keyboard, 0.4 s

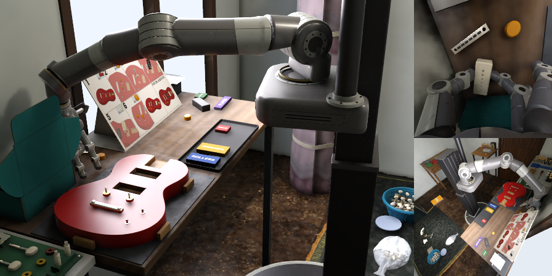R -465 822 1537, -5 99 11, 77 11 -63, 29, tips 0 -28 175, 30 107 169, 0 25 178, -30 107 169. Base. Camera 855, -1 45 89, 100 3 0

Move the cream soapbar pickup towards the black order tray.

> d16 r23 w23 x15 index 0 -9 4 ring 0 -9 4
